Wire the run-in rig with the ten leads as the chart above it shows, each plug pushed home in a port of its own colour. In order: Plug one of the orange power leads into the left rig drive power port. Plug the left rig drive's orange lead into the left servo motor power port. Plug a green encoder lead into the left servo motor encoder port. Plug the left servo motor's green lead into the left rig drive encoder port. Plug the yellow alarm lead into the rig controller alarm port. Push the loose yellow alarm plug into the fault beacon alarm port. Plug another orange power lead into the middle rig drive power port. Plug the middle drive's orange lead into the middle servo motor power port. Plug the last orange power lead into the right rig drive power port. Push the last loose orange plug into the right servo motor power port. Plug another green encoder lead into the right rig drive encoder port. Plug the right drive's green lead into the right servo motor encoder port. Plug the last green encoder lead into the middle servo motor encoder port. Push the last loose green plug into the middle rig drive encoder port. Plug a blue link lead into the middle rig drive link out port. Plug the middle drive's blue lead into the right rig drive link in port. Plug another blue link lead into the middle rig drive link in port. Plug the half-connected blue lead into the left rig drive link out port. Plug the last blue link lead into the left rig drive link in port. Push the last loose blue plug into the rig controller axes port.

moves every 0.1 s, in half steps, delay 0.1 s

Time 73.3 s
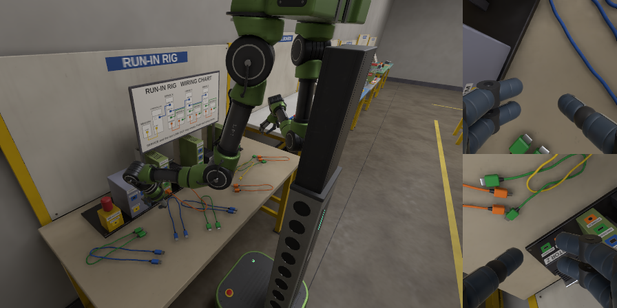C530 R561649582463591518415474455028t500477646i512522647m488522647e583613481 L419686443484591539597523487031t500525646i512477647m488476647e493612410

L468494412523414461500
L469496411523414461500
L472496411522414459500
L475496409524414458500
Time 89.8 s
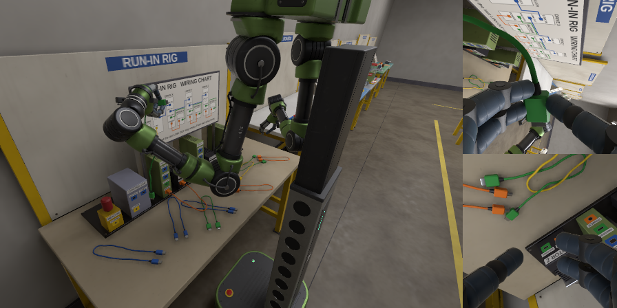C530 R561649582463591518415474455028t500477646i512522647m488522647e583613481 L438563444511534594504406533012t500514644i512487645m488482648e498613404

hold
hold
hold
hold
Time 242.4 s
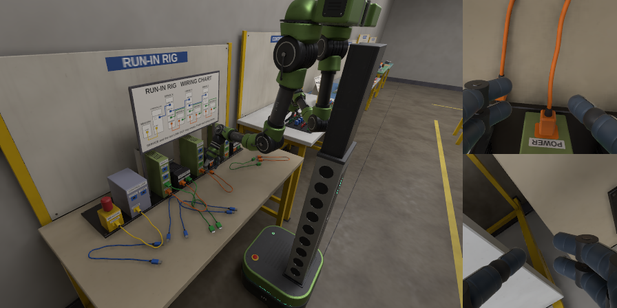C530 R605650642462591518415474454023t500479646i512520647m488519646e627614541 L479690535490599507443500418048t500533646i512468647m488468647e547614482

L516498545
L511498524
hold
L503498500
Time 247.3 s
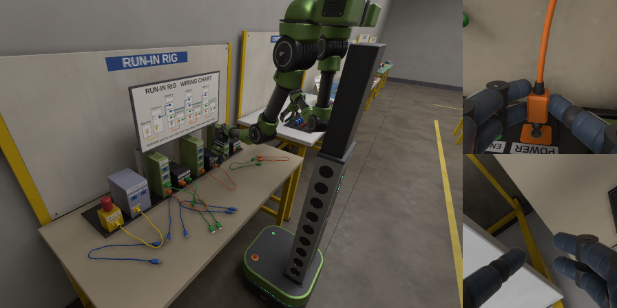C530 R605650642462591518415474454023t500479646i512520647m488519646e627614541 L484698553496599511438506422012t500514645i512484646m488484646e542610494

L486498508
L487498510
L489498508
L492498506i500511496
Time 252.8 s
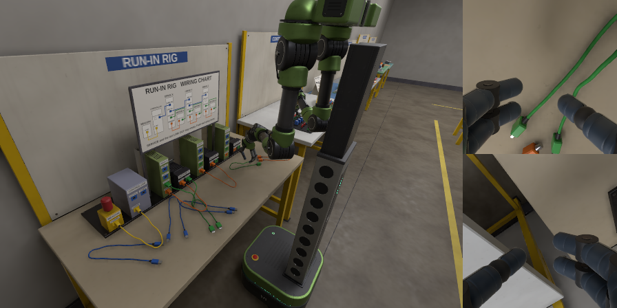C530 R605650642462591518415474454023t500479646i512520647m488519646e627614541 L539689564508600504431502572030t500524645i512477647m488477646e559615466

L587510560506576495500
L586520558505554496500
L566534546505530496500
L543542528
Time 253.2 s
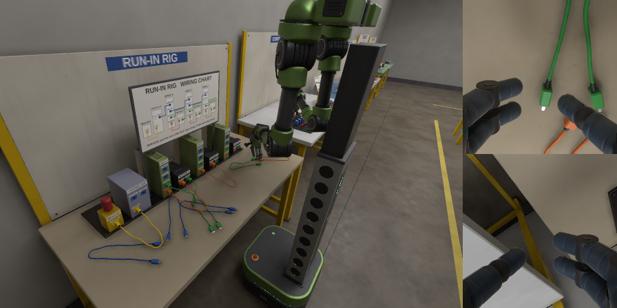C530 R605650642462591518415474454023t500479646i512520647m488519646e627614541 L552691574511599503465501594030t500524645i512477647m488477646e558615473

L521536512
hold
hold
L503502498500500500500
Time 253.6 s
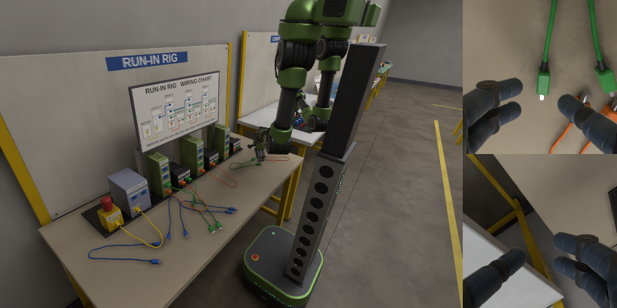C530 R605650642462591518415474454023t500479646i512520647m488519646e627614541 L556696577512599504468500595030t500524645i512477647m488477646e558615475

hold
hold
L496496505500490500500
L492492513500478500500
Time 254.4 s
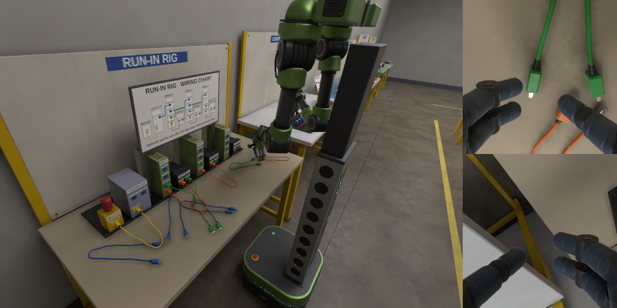C530 R605650642462591518415474454023t500479646i512520647m488519646e627614541 L554695581511599506450501587030t500524645i512477647m488477646e558615481

L471484559501434502500
L472496560501446502500
L481514544501466502500
L487526527
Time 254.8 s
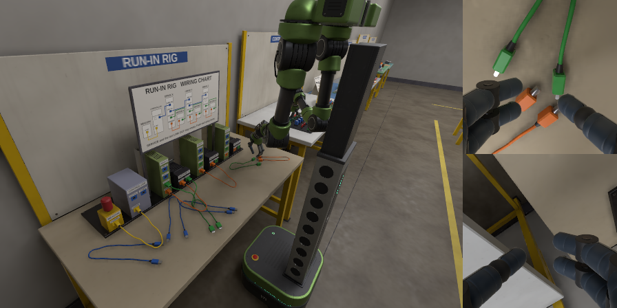C530 R605650642462591518415474454023t500479646i512520647m488519646e627614541 L550693590508599509424501565030t500524645i512477647m488477646e558612492

L494524509500492500500
hold
L499504498
hold
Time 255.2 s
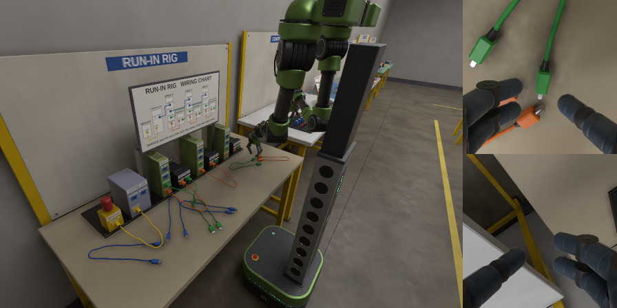C530 R605650642462591518415474454023t500479646i512520647m488519646e627614541 L549696593508599509421501561030t500524645i512477647m488477646e558612495

hold
hold
R486512495502492496500t500498500i500502500m500503500 L490494480501492502500
R471528491504482492500 L479490458501484502500
R448552484506468488500m500502500 L461482424502470503500
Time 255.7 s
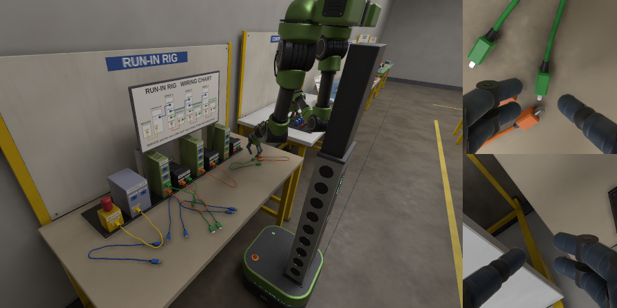C530 R604651642463591518415474453025t500479646i512521647m488520646e628614541 L548696592508599510419500559030t500524645i512477647m488477646e558612493

R431572477510458483500 L446476400502458503500
R413588470510448480500 L434470377502448503500
R403598463512440479500 L427468365502444503500
R396596450512436479500 L424466357502440503500
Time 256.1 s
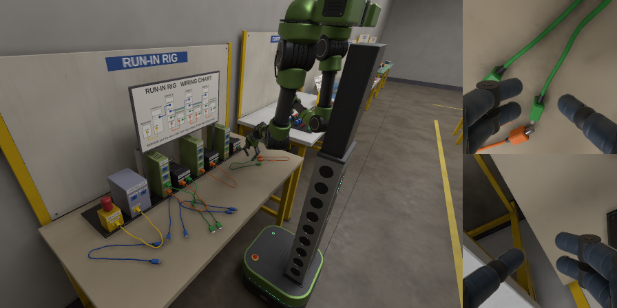C530 R593663639468594514426484434027t500478646i512522647m488521646e632614540 L540693577504599512409499540030t500524645i512477647m488477646e558615477

R396590433510434480500 L420466355504440505500
R398576413509434481500 L420464355505438504500
R402564398506432481500 L420464355505438504500
R408556386506432481500 L415460359507438502500
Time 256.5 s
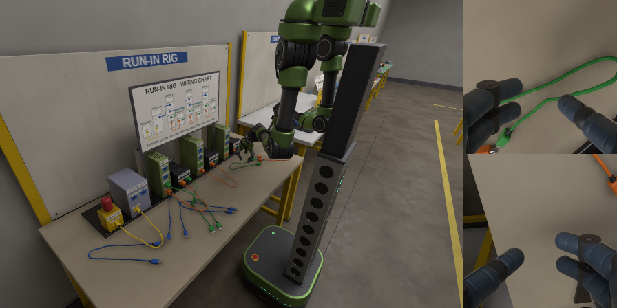C530 R577677629475596508452495412027t500478646i512522647m488521646e637613542 L527687555498599515400497509030t500524645i512477647m488477646e560615459

R415552379504430482500 L412456364507438502500
R435548369502430483500 L403452373508438501500
R459544364499432486500 L398448379508438501500
R487544368499442488500 L393444385511440502500
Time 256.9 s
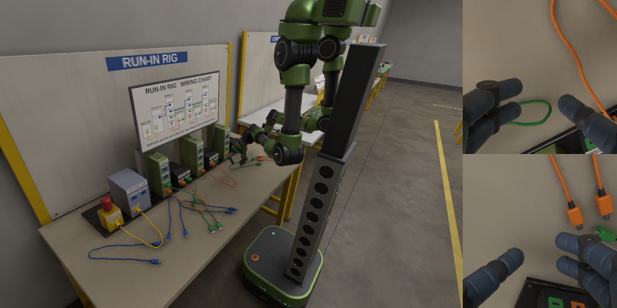C530 R564685610483599503488501401027t500477646i512522647m488521646e643613545 L513681534492598518403497476030t500524645i512477647m488477646e567613449

R507548382497454492500 L391442387511440502500
R515552416498470497500 L391442387513440500500
R513552450 L389440388514440499500
R506538478 L389442388516440498500
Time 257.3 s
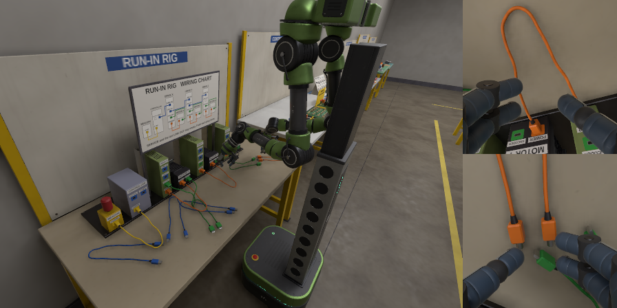C530 R565692593488599499512501401027t500477646i512522647m488521646e650611547 L496672517487597521416500446030t500524645i512477647m488477646e575612450

L388442386516440498500
L398442379516440498500
L411442369518440497500
L436444356519440496500
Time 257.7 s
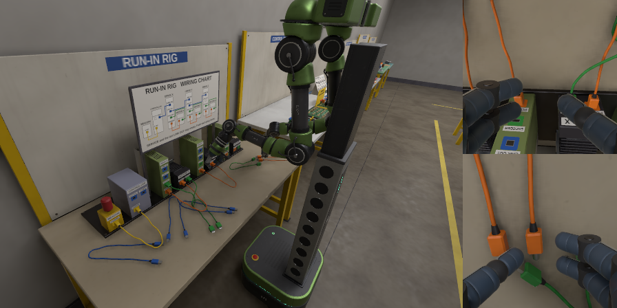C530 R565696591488599498513500401027t500477646i512522647m488521646e650611547 L479663499481595525437508423030t500524645i512477647m488477646e577613459

L457446348519442496500
L477452348519444496500
L487456358519448496500
L493464380515458496500
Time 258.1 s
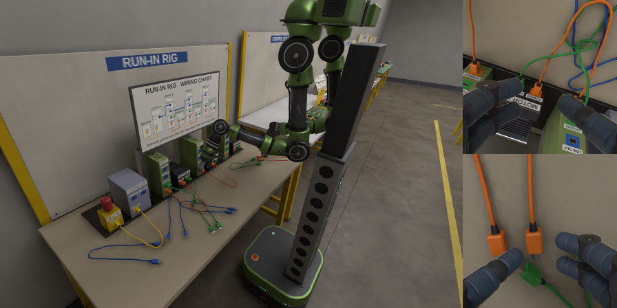C530 R565696591487599498513500401027t500477646i512522647m488521646e650611547 L472655477475592529464519409030t500524645i512477647m488477646e577614467

L494472408512468496500
L497484442506480498500
hold
L500496487
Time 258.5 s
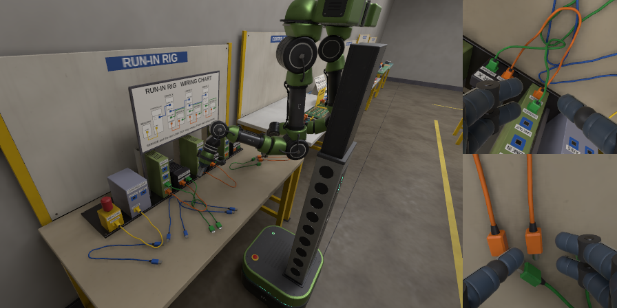C530 R565696591487599498513500401027t500477646i512522647m488521646e650611547 L471651463472591531480526406030t500524645i512477647m488477646e574614470

hold
hold
hold
R497514502
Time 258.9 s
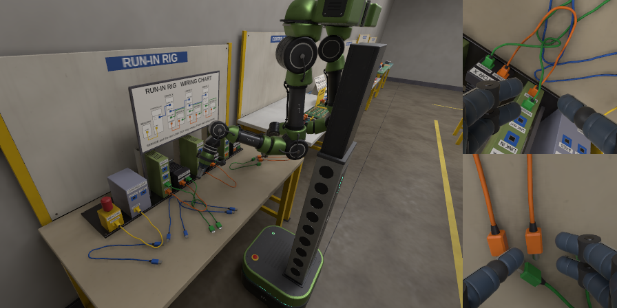C530 R565696591487599498513500401027t500477646i512522647m488521646e650611547 L471650462471591530481526405030t500524645i512477647m488477646e574614470

R492528506502502499500
R490542510502504499500
R490544510
R495544506
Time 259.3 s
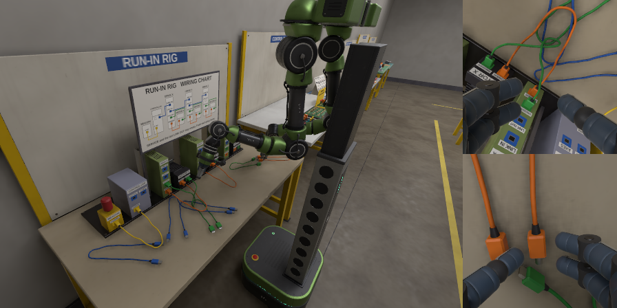C530 R564701593488599499512500401027t500477646i512522647m488521646e647612549 L471650462471591530481526405030t500524645i512477647m488477646e574614470

R497538502t500505500i500495500m500496500
R500526500t500506500i500494500m500495500
R502516499t500506500i500494500
Rt500506500i500494500m500495500
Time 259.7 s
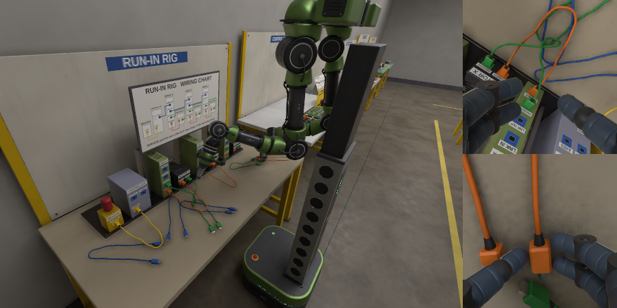C530 R563706593488599499511500401018t500483646i512517647m488517647e644613549 L471650462471591530481526405030t500524645i512477647m488477646e574614470

Rt500506500i500494500m500495500
Rt500502499i500498499m500499500
Rt500508496i500494497m500495498
Rt500514493i500489495m500491496
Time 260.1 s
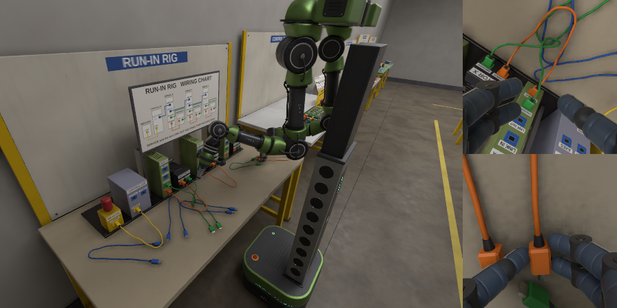C530 R563707593488599499511500401014t500484646i512515647m488516647e644613549 L471650462471591530481526405030t500524645i512477647m488477646e574614470

Rt500518492i500486495m500487495
R502498499i500486495
R502484499t500516493
R499466498t500513495i500488496m500489496
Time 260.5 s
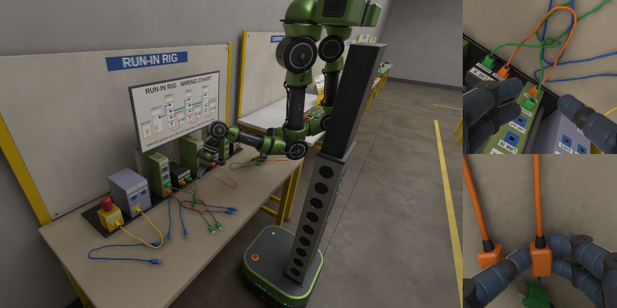C530 R563706593488599499511500401012t500486645i512515647m488515646e645613549 L471650462471591530481526405030t500524645i512477647m488477646e574614470

R492452496t500510496i500489496m500491497
R484444492500504500500
R468440487499514498500
R449438478499528498500
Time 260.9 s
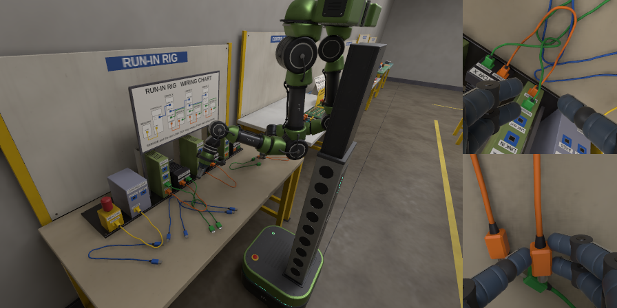C530 R561699592488599499509501400013t500486645i512515647m488516646e646613550 L471650462471591530481526405030t500524645i512477647m488477646e574614470

R421440461499544498500
R399450441499558498500
R381468427498566501500t500512495i500488496m500490496
R370488425498570501500t500514494i500487495m500488495
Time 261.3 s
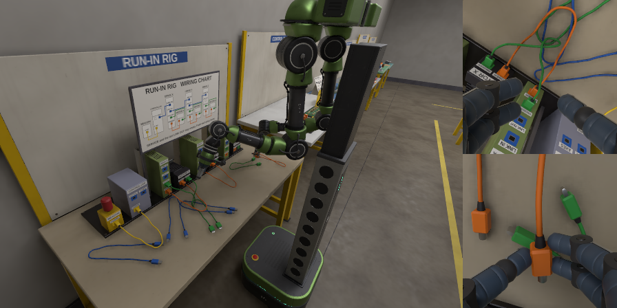C530 R547691585488599502483500401013t500486645i512515647m488515646e634615556 L471650462471591530481526405030t500524645i512477647m488477646e574614470

R362512441498570501500t500515493i500486494m500487494
R358528463498568501500m500487495
R364536494498556501500
R378534516500540500500
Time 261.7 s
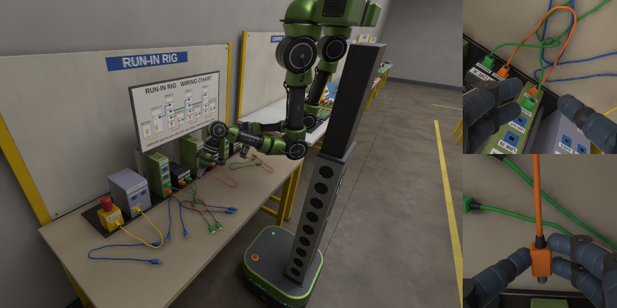C530 R525694578489599506449499414012t500486645i512515646m488515646e605614557 L471651462471591530481526405030t500524645i512477647m488477646e574614470

R404524531
R431514534
R460506527
hold
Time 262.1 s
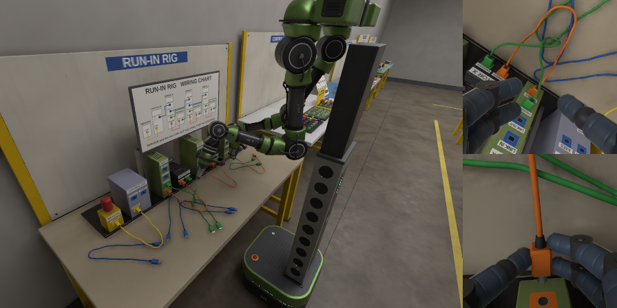C530 R512698582490599507441500419012t500486645i512515646m488515646e587608559 L471651462471591530481526405030t500524645i512477647m488477646e574614470

Rt500512495i500488495m500489496
R501498502t500510497i500490497m500491497
hold
hold
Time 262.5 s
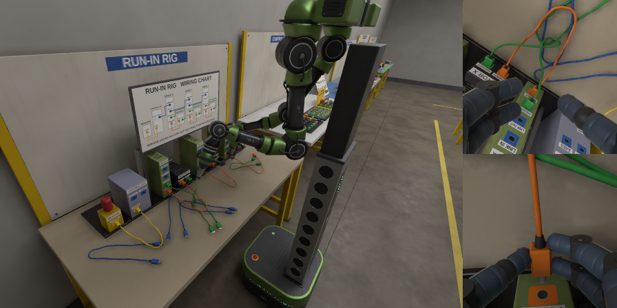C530 R511698583490599507441500419013t500485645i512515647m488515646e585607560 L471650462471591530481526405030t500524645i512477647m488477646e574614470

R496498505496498501500t500511496i500490496
R491498512494496502500
R488498517493496500500
R485498516494496502500
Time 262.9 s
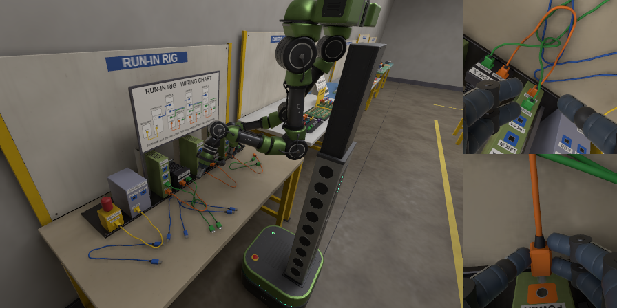C530 R510698584489599504442497418013t500485645i512515647m488515646e585607560 L471651462471591530481526405030t500524645i512477647m488477646e574614470

R486498515
R488498511
R488498511
R490498510
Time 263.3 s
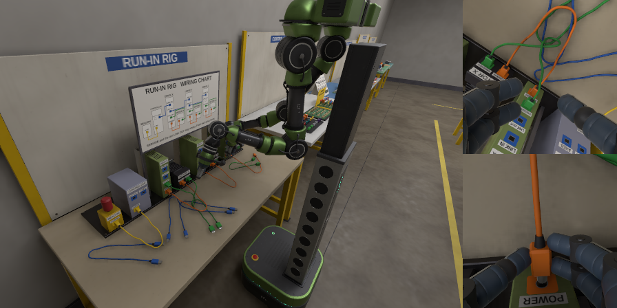C530 R508698587489599503443496418013t500485645i512515647m488515646e582605562 L471651462471591530481526405030t500524645i512477647m488477646e574614470

R488498511500500500500
R490498510
Rt500513495i500489496m500490496
Rt500514494i500487495m500489496
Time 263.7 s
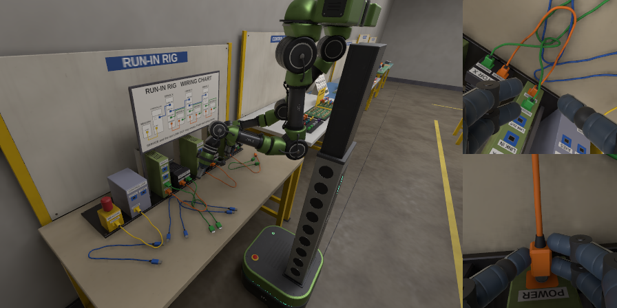C530 R506698588489599502443496418013t500485645i512515647m488515646e579604562 L471650462471591530481526405030t500524645i512477647m488477646e574614470

Rt500516493i500486494m500488495
R496498505
hold
hold
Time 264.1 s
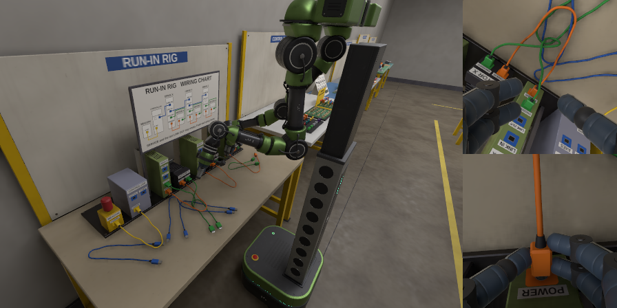C530 R506698588490599502443496418012t500486645i512515646m488515646e579604562 L471651462471591530481526405030t500524645i512477647m488477646e574614470

hold
R496498505
R492498509
R487498512
R482496516
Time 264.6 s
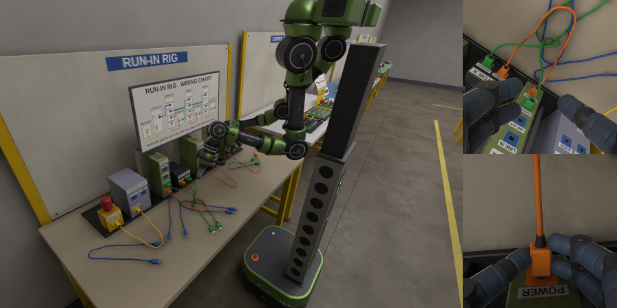C530 R506698588490599502443496418012t500486645i512515647m488515646e578603563 L471650462471591530481526405030t500524645i512477647m488477646e574614470

R479496518
hold
hold
R493498508
